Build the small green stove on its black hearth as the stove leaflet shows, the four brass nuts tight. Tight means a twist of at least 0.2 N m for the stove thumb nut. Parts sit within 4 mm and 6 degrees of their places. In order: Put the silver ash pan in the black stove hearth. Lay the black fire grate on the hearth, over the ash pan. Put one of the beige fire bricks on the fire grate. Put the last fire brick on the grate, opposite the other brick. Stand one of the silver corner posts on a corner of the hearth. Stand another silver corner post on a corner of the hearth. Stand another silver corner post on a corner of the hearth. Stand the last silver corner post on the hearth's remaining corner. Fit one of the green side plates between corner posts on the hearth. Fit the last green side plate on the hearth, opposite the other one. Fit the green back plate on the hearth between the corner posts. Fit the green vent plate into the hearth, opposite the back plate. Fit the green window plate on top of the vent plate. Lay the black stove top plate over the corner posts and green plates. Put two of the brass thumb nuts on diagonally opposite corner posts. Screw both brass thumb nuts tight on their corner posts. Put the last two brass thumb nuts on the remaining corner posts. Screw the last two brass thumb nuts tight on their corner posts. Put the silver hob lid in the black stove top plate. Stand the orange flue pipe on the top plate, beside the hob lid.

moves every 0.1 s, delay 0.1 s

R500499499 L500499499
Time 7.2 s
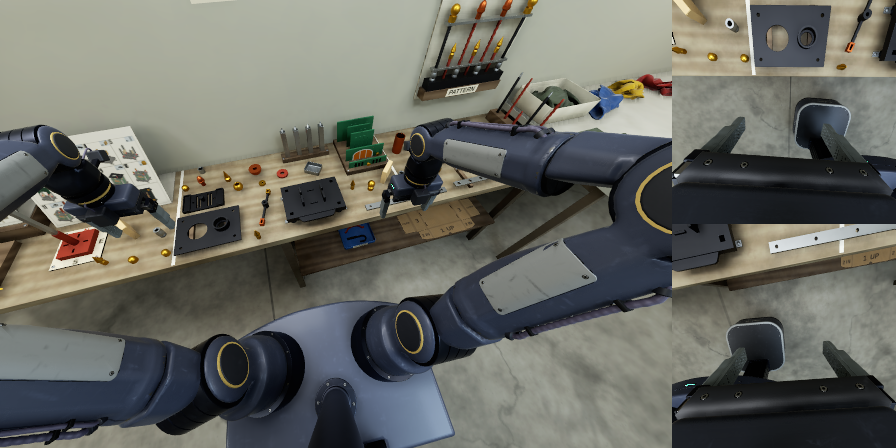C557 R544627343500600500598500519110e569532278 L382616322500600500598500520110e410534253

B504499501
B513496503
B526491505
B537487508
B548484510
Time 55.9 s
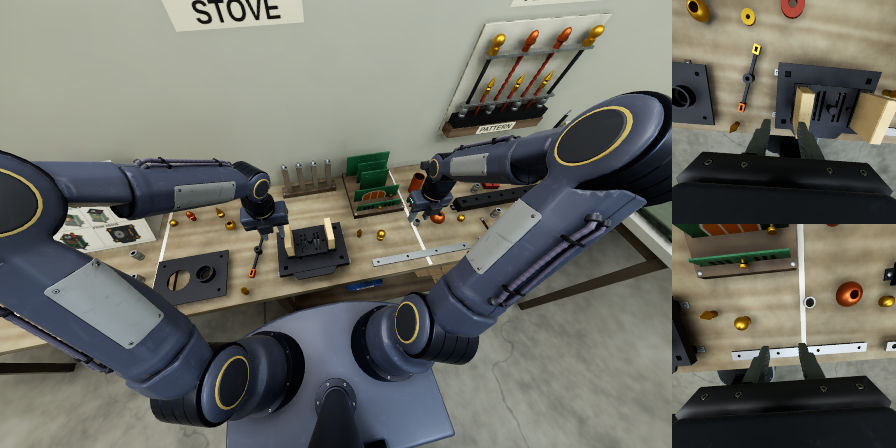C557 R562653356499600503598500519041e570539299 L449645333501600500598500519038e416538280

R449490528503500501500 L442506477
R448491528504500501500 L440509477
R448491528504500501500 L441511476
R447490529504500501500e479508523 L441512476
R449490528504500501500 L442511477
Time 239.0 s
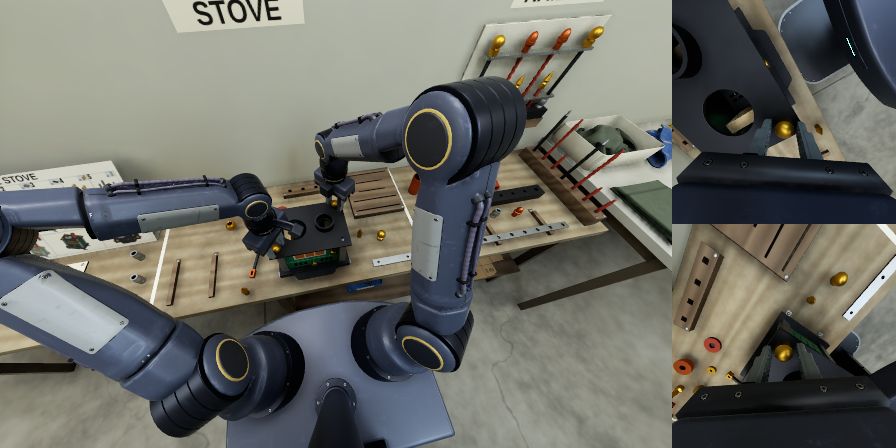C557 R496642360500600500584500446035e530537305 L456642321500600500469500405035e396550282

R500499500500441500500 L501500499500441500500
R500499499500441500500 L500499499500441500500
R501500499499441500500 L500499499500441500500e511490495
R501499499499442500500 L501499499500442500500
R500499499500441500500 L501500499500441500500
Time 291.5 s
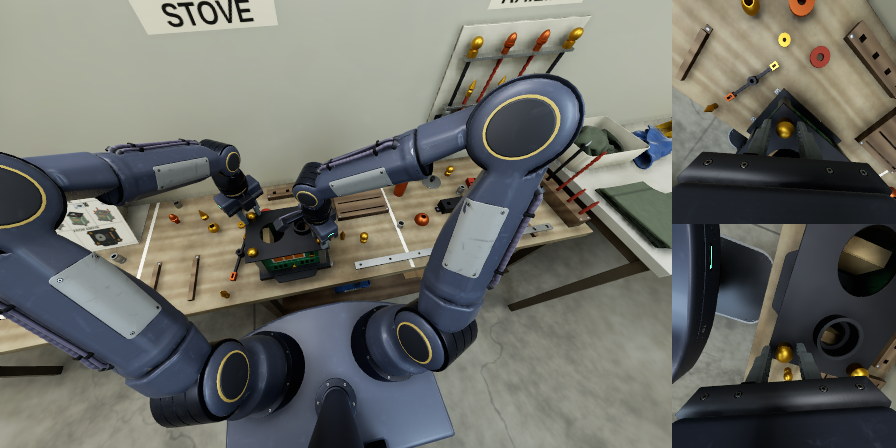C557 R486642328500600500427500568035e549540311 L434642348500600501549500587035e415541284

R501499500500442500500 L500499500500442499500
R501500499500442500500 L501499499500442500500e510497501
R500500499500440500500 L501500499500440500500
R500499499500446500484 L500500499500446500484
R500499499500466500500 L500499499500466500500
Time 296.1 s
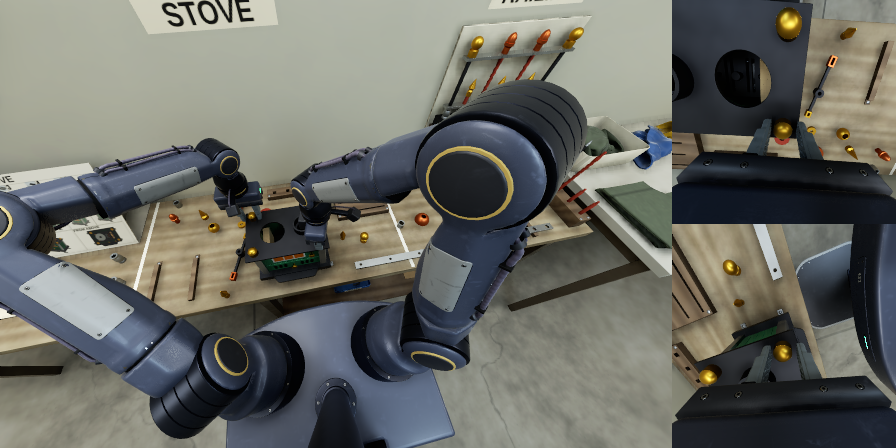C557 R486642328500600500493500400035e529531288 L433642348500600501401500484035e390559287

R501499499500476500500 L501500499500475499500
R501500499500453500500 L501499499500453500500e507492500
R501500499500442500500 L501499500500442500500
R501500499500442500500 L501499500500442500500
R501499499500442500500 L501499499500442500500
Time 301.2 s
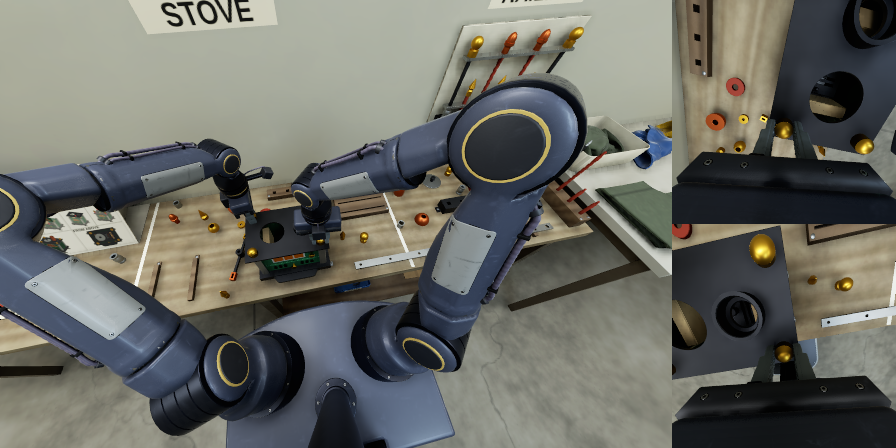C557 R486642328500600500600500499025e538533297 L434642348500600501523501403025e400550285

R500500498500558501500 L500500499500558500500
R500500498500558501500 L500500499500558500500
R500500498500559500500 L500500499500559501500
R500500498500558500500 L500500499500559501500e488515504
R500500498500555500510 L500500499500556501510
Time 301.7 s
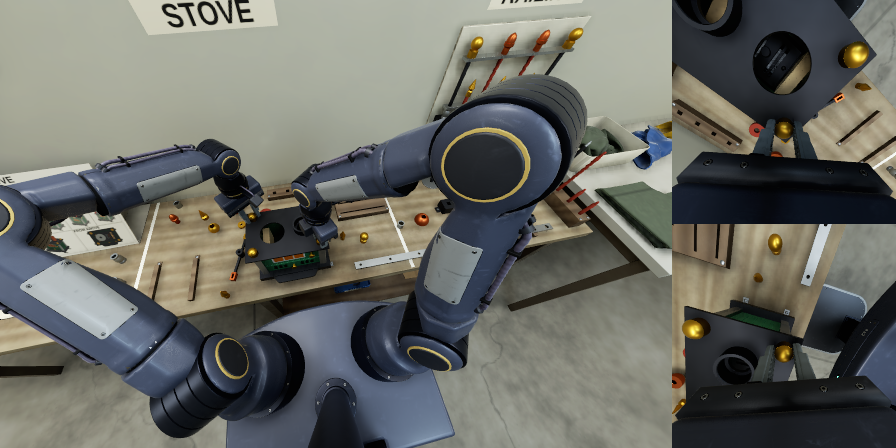C557 R486642328500600500534500406025e530531290 L434643348500600501417500444025e391558287

R500500498500535500500 L500500499500535500500
hold
hold
L500499499500500500500
L501499499
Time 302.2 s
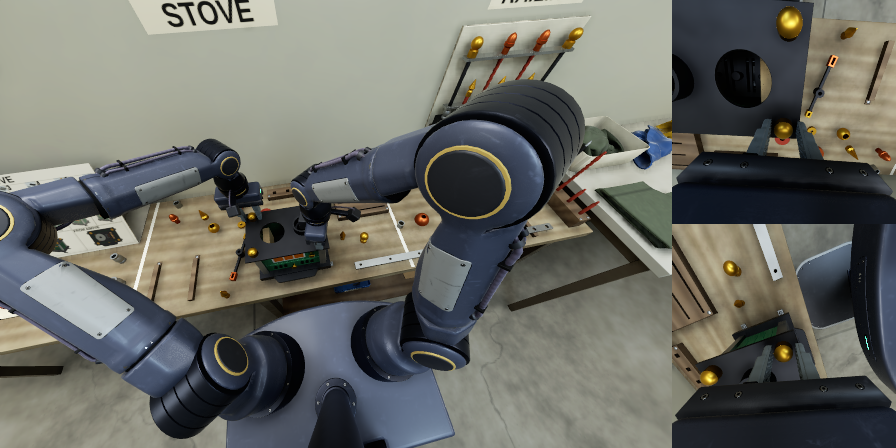C557 R486642328500600500492500400035e528531288 L433643348500600501401500483035e390560287

R501500500500496500500 L501499499500496500500
R501500500500476500500 L501499499500475500500
R500499499500453500500 L501499499500453500500
R501499499500442500500 L501499499500442500500e511489499
R501499500500440500500 L501499499500440500500
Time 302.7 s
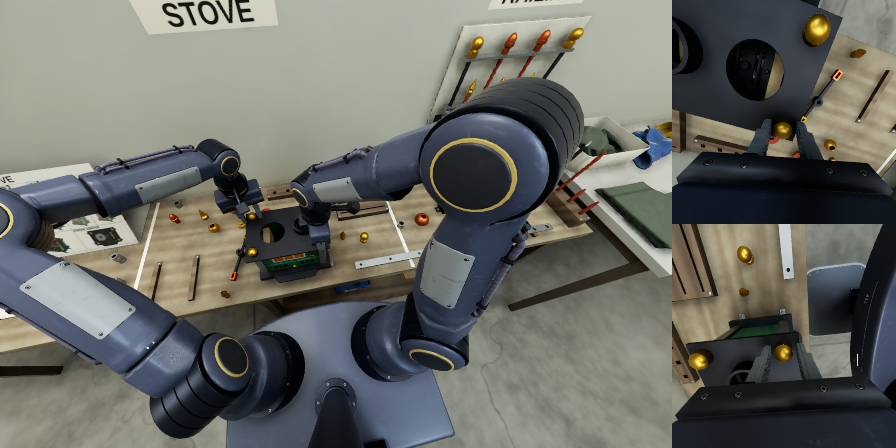C557 R486642328500600500527500404035e531531290 L434643348500600500413500450035e392557287

R501500499500441500500 L501500500500441500500
R501500499500442500500 L501499500500442500500
R501499499500442500500 L501499499500442500500
R501499499500442500500 L500499499500442500500e510492498
R500500499500442500500 L501499499501442500500
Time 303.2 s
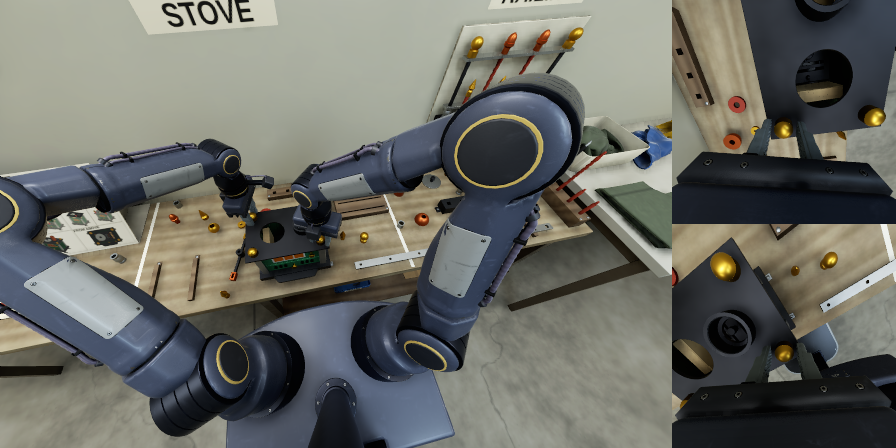C557 R486642328500600500599500484035e537533297 L434642348500600500507500400035e399551286

R500500499500442500500 L501499499501442500500
R501499500500441500500 L501499499500441500500
R501499500500441500500 L500499499500440499500
R500500499500441500500 L500499500500441499500
R500500498500440500500 L500500499500441500500e509495501
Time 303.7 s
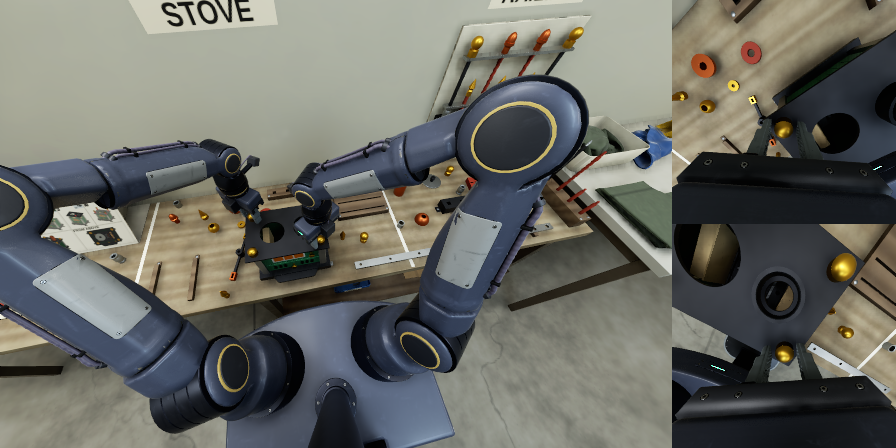C557 R486642328500600500550500586035e543535304 L433642348500600501596500472035e407545284

R501500499500440500500 L501500499500440500500
R501499500500442500500 L501499499500441500500
R501499499501442500500 L501499499500442500500
R501500499501442500500 L500499499501442500500
R500500499500441500500 L500499499501441500500
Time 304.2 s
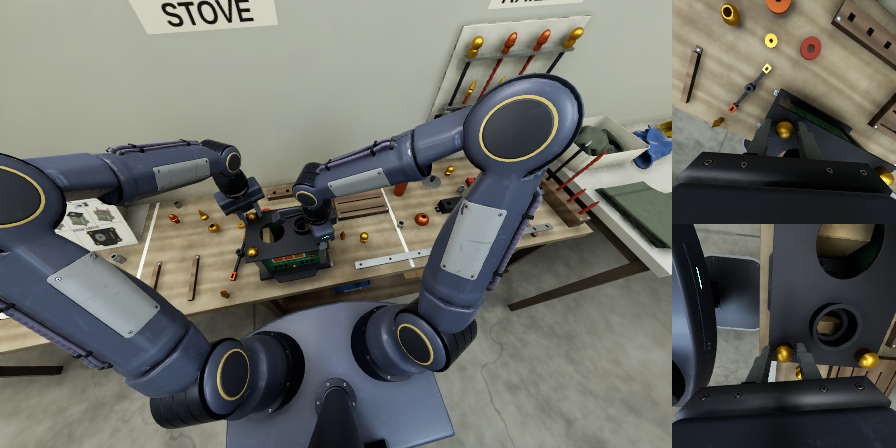C557 R486642328500600500453500589035e547538308 L434642348500600500575500566035e412543285

R500499499500440500500 L500499499500440499500
R500499499500440500500 L501499499500441499500e510496501
R500500499500442500500 L501499499500442500500
R501500499500442500500 L500500499500441500500
R501499499500445500484e510512514 L500500499500445500484
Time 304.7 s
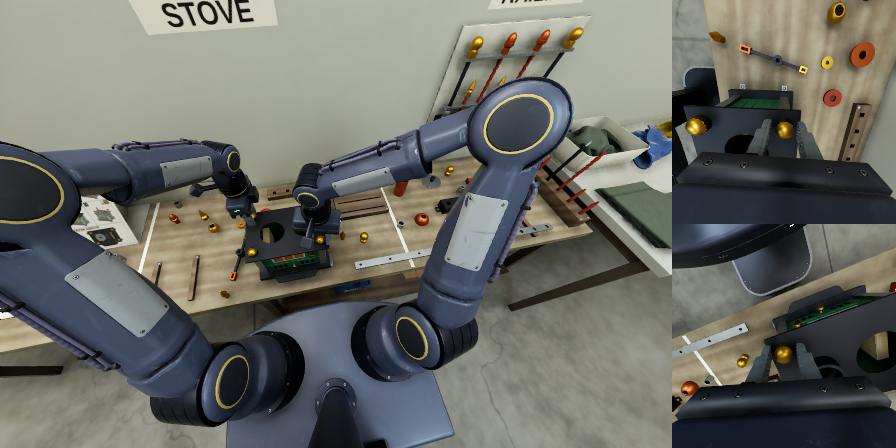C557 R486642328500600500400500497035e551543315 L433642348500600500474500597035e418540284

R500499499500466500500 L501499499500466500500
R500500500500487500500
L500499499500498500500
hold
hold
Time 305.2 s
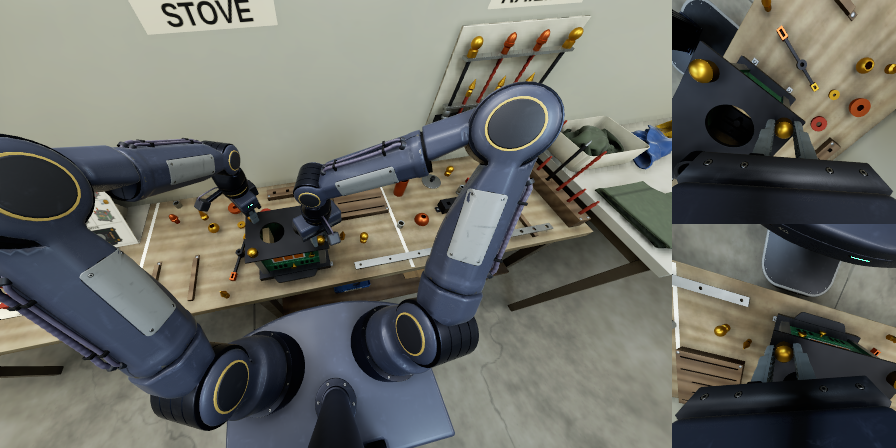C557 R486642328501600500415500447025e554546319 L433642348500600500429500570025e422539284

hold
R500500499500501501490 L500500499500500500492
hold
hold
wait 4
R499500499500524500500 L500500499500525500500
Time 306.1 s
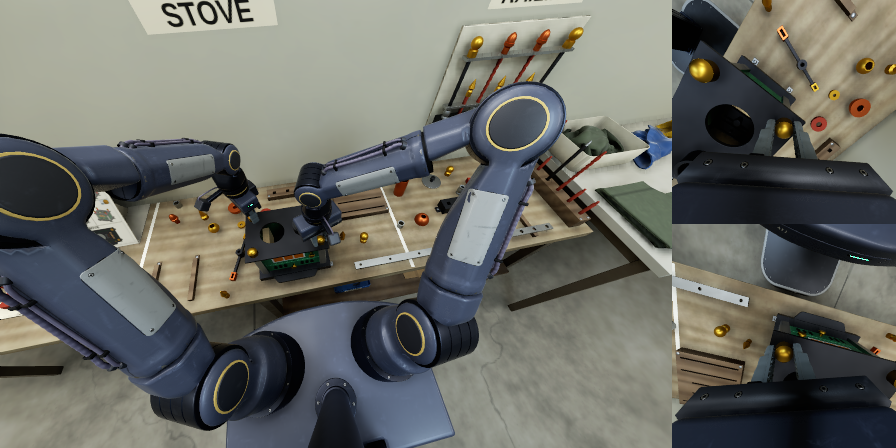C557 R486642328500600500415500448025e554546318 L433642348500600500428500570025e422539284

R499500499500549500500 L500500499500550500500
R500500499500559500500 L500500498500559500500
R500500499500560500500 L500500498500559500500e484506500
R500500499500559500500 L500500498500559500500
R500500499500558500500 L500500499500558500500
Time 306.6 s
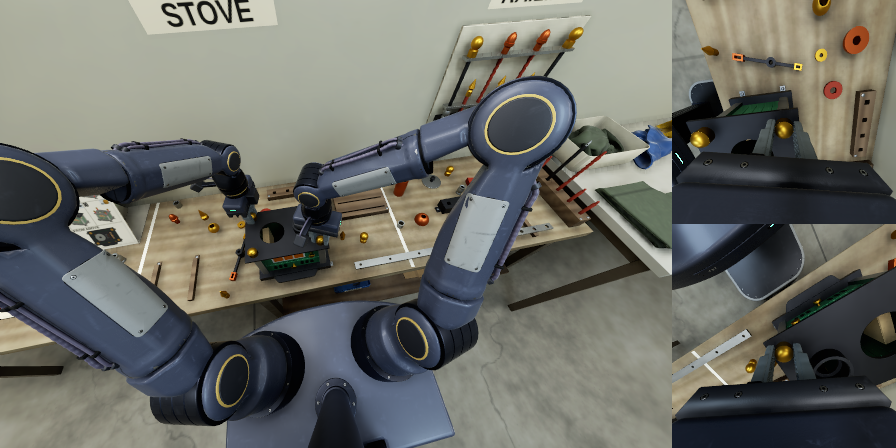C557 R486642328500600500407500536025e551542313 L433642348500600500512500599025e416541284

R500500499500559500500 L500500499500559500500
R500500499500559500500 L500500499500559500500
R500500499500560500500 L500500498500560501500
R500500499500559500500 L500500498500559501500e486508501
R500500499500558500500 L500500498500558500500
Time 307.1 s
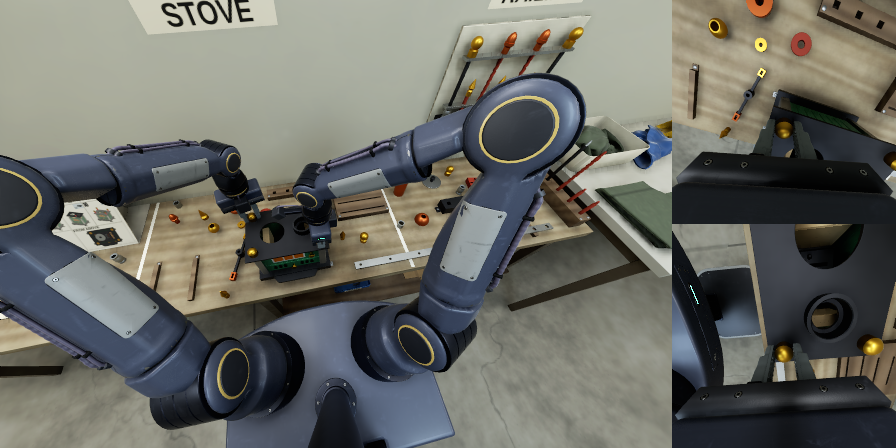C557 R486642328499600500491500600025e546537307 L433642348500600501594500533025e410543284

R500500498499559500500 L500500498500559500500
R500500498499558500500 L500500498500558501500
R500500498499560500500 L500500498499560501500
R500500498500559500500 L500500498499559501500
R500500498500559500500 L500500499500559500500e485511503
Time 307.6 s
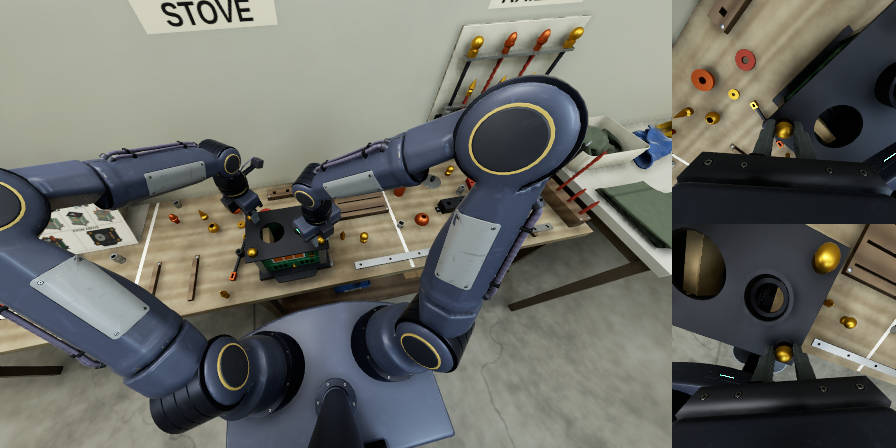C557 R486642328500600500585500553025e541534301 L434642348500600500572500430025e403547285

R500500498499560500500 L500500499500560500500
R500500498499558500500 L500500499500559501500
R500500498500559500500 L500500499500560501500
R500500498500559500500 L500500499500559500500
R500500498500559500500 L500500498500558500500e486514503
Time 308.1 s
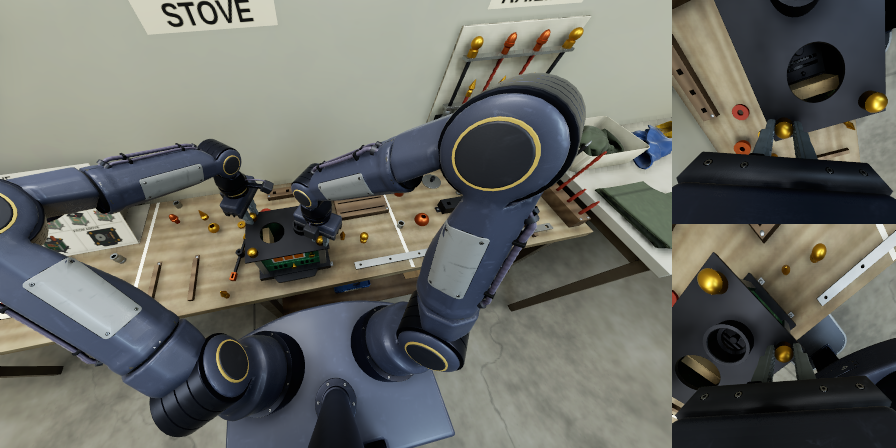C557 R486642328500600500585500447025e536532295 L434643348500600500469500405025e397553286

R500500498500560500500 L500500498500560500500
R500500498500558500500 L500500499500559500500
R500500498500554500510 L500500499500554501510
R499500498500535500500 L500500499500535501500
R499500498500511500500
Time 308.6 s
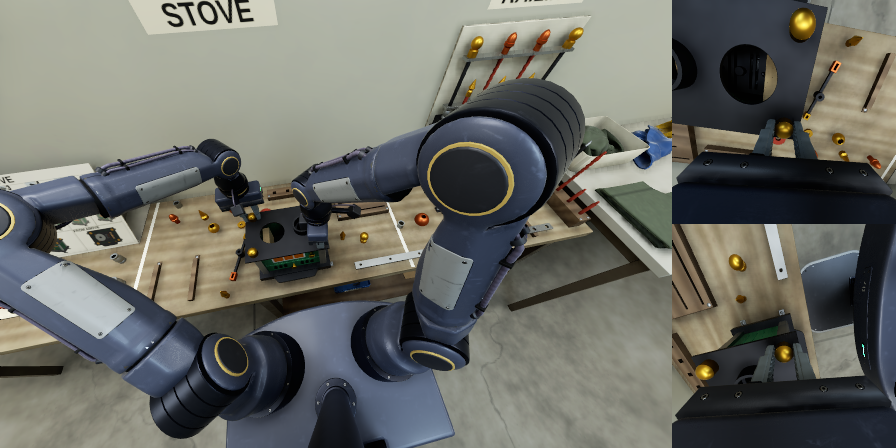C557 R486642328500600500497500400025e529531288 L434643348500600501402500479025e390559287

L500500499500502500500
hold
R501500500
R502500500500496500500 L501499499500496500500
R501500499500477500500 L501499499500476500500
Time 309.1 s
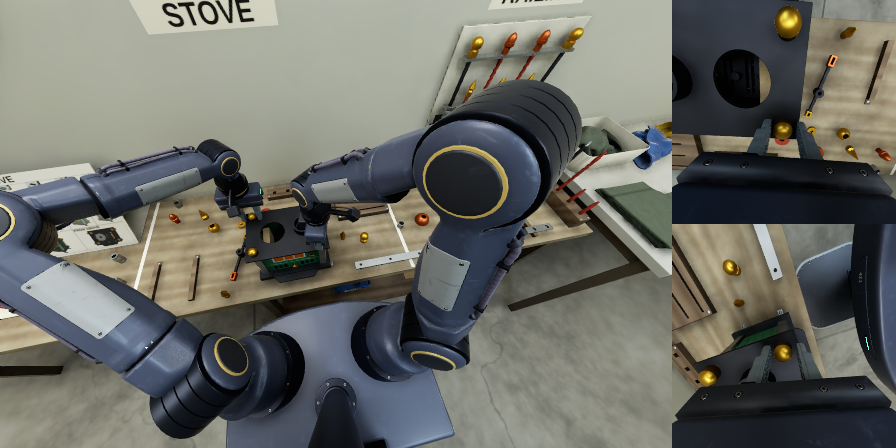C557 R486643328500600500493500400035e528531288 L433643348500600501401500483035e390560287

R500499499500456500500 L501499499500455500500e507492499
R501499500500446500500 L501499499500446500500
R501499500500443500500 L501499499500444500500
R501500499500445500500 L501499500500445500500
R501500499500445500500 L501499500500444500500
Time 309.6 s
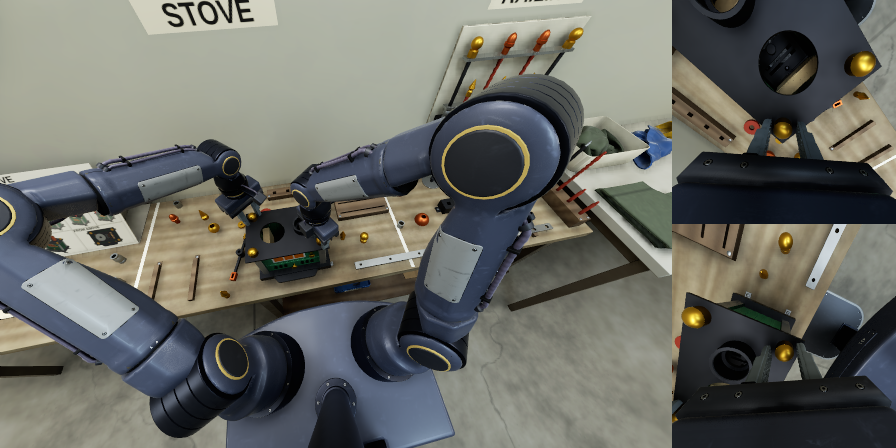C557 R486643328500600501571500430035e533532293 L434643348500600500448500415035e394555286

R501499499500443500500 L501499499501443500500e510491498
R501499499500444500500 L501499499501444500500
R501500499500445500500 L500499499500445499500
R501500499500445500500 L500499499500445499500
R500499499500443500500 L501499499500443500500
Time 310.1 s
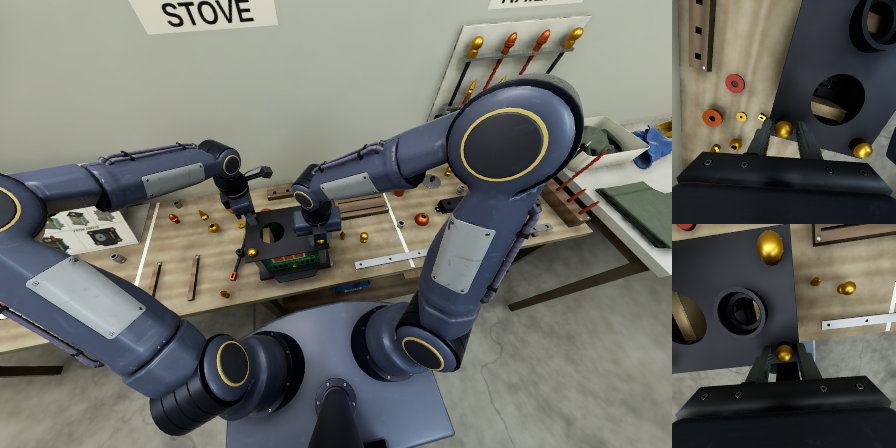C557 R486643328500600500593500536035e540534300 L433643348500600501558500418035e401549285

R500499499500444500500 L501500499500444500500
R501500499500445500500 L501499500500445500500
R501500500500443500500 L500499499500443500500e509495500
R501500499500444500500 L500499499500444500500
R500499499500444500500 L500500499500444500500
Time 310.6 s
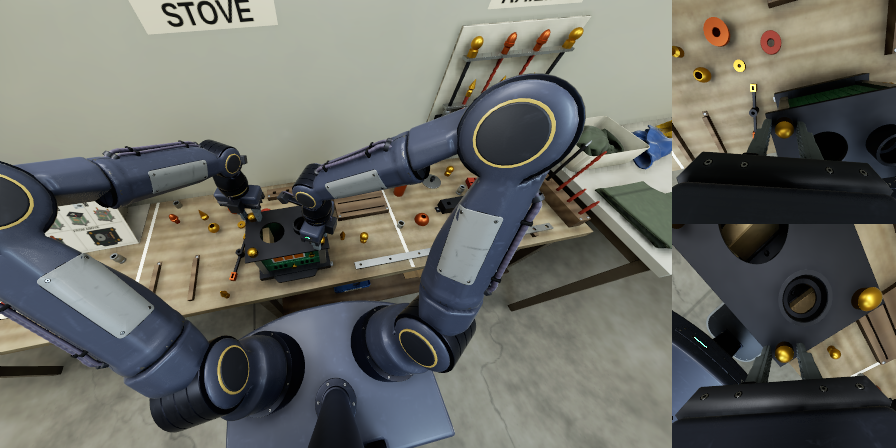C557 R486643328500600500523500597035e543536304 L433643348500600500600500501035e406545285

R500499499500446500500 L501499499501446500500
R500500500500444500500 L501499499501444500500
R501500499501444500500 L501499499500444499500
R501499499501448500465 L500499499500448499465
R500499499500469500500 L500499499500469500500
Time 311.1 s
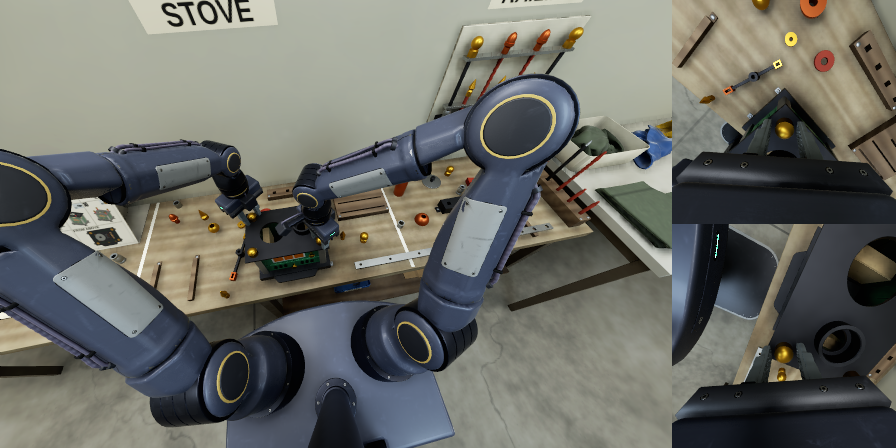C557 R486642328500600500428500569035e548539310 L433643348500600500550500586035e413542284

hold
R500500499500498500500 L501500499500498500500
hold
hold
hold
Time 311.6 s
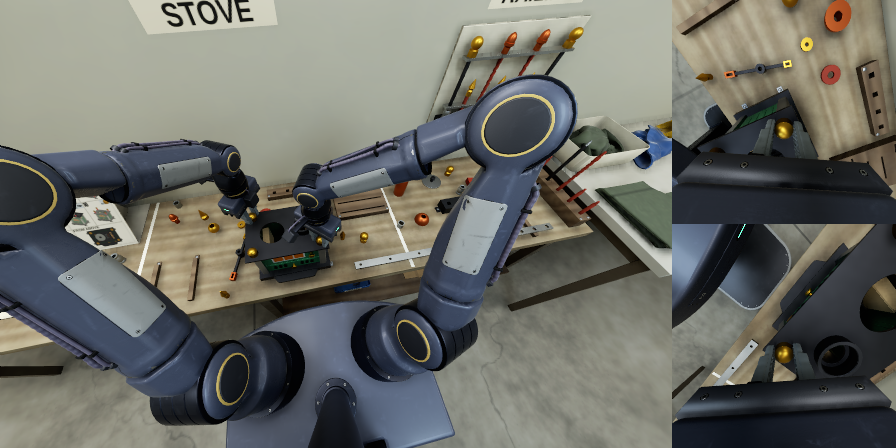C557 R486642328500600500416500554025e549540311 L433643348500600500532500595025e415541284

hold
R500499499500503501500 L500500498500503500500
R500499499500509501500 L500500498500509500500
R500500499500528500500 L500500498500528500500e491504501
R500500499500547500500 L500500498500548500500
R500500499500557500500 L500500498500558500500
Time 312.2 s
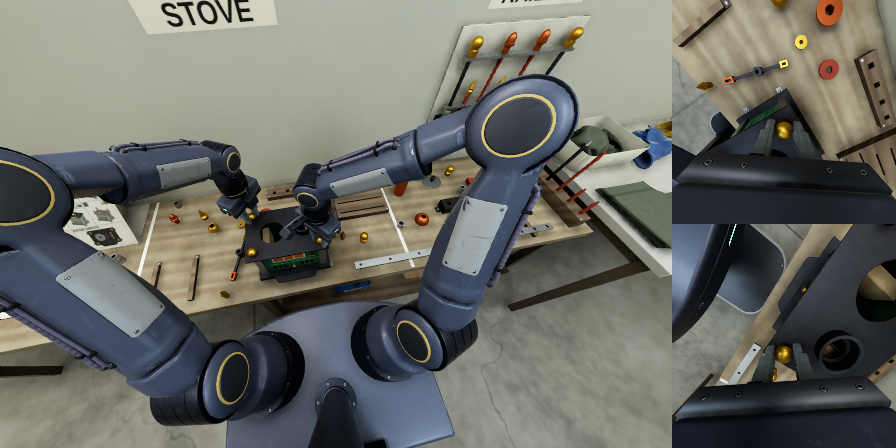C557 R486643328500600500428500569025e548539310 L433643348500600500549500587025e413542284

R500500499500557500500 L500500498500558500500
R500500499500559500500 L500500498500560501500
R500500499500558500500 L500500498500560501500
R500500498500559500500 L500500498500560501500e485510502
R500500498500560500500 L500500498499560501500
